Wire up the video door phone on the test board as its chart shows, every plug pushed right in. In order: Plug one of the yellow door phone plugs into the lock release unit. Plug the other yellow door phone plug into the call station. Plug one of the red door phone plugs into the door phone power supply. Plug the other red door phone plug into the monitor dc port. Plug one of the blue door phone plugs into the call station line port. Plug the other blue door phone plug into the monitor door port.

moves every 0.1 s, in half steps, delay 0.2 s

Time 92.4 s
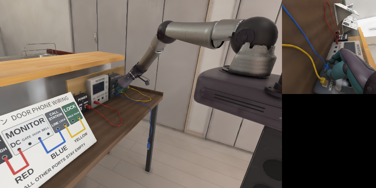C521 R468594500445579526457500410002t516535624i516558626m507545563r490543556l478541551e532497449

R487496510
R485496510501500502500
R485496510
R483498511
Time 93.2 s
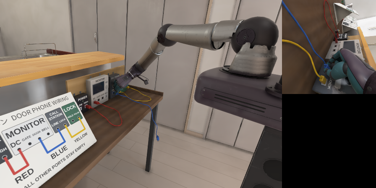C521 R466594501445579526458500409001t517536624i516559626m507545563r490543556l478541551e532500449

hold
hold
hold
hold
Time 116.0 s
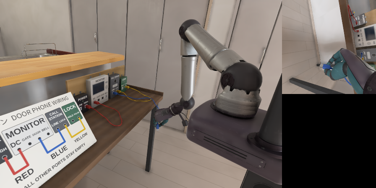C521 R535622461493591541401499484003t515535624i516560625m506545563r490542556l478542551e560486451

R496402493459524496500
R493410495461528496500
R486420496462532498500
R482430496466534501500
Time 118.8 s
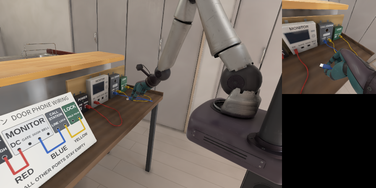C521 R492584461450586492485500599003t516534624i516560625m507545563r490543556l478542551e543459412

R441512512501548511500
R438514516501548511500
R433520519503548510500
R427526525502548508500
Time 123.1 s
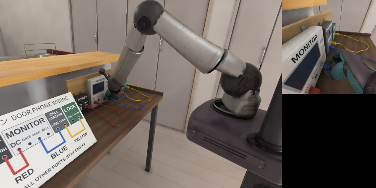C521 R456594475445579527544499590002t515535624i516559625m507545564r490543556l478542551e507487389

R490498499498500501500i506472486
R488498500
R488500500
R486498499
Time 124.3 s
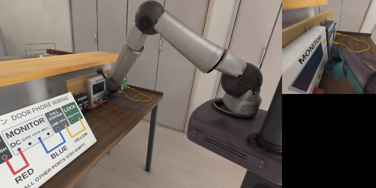C521 R454594476446579528545500589001t512537623i515561625m507545562r490543556l478542551e508487393

R483498498t507526488
hold
hold
hold
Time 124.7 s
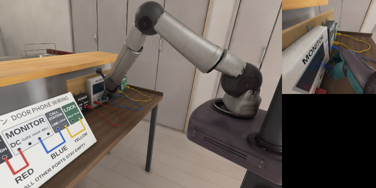C521 R452594476446579528545500589000t512538623i515561625m507545562r490543556l478542551e508488393

R494498497
R499498498
R503498498
R506498499
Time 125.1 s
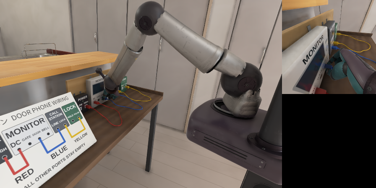C521 R453594476445579527545500590000t512538623i515561625m507545562r490543556l478542551e508488393

R506498499
hold
hold
hold
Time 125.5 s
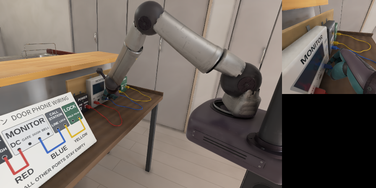C521 R453594476445579527544500590001t513537623i515561625m507545562r490543556l478542551e508487392

Rt502514495i503484495
Rt499500500i500499500
Rt500498500i500502500
R504498500t500496500i499504500
Rt501493500i500505499m500500502r500499502l500499501
Rt502493500i500505499m500497504r500497503l500498505
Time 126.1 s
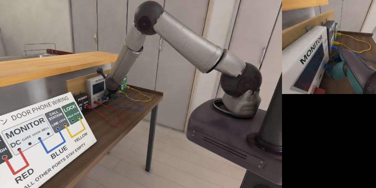C521 R453594476445579527544500590004t513535624i515563626m507545562r490543556l478542551e508487392

Rt502495501i500501500m500500505r500498506l500499504
Rm500500506r500499504l501498504
R504490500m500500506l501499504
R506476499m500500502r500500502l501499504
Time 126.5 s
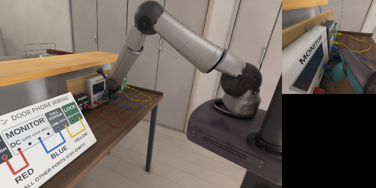C521 R453594476445579527544500590013t515528624i515568625m507544567r490540560l478540555e508487392

R513456495m500500502r500500502l500500503e517468490
R523438492m500500502r500500502e529450486
R539422483m500499503r500500502
R559410474m499500502r500500502
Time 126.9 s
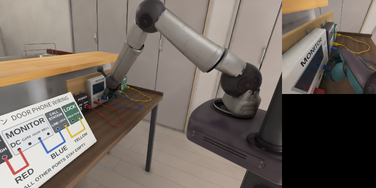C521 R454590476445579527544500590013t515527624i515567625m507544571r490540563l479539559e510483391

R576404464m499500502
R588400460m500501501r500500501
R587402459
R585408464
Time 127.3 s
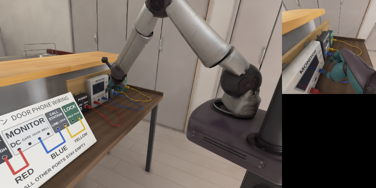C521 R463575471445579527544500590012t515527624i515567625m506543574r490540565l479539559e521468385

R575420465
R566432470e584442478
R551446476
R537460484
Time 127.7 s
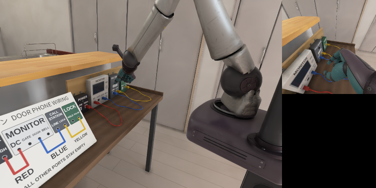C521 R478559464445579527544500590013t515527624i515567625m507544574r490540566l479539559e537455381

R525476491
R513486495
hold
hold
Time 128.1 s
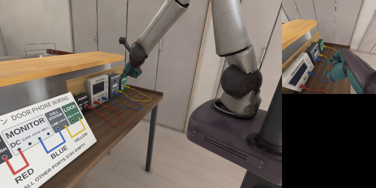C521 R482554462445579527544500590013t515527624i515567625m507544574r490540566l479539559e544451380

hold
hold
hold
hold
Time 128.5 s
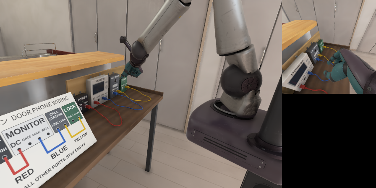C521 R483554462445579527544500590013t515527624i515567625m507544574r490540566l479539559e544450380

hold
hold
hold
hold
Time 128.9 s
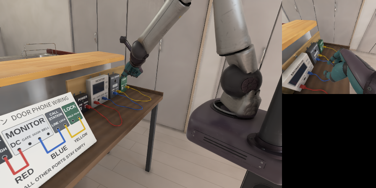C521 R483554462445579527544500590013t515527624i515567625m507544574r490540566l479539559e544450380

hold
hold
hold
hold
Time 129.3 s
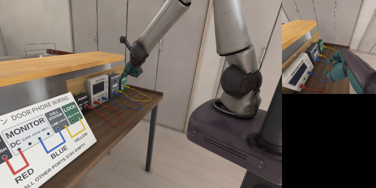C521 R483554462445579527544500590013t515527624i515567625m507544574r490540566l479539559e544450380

done
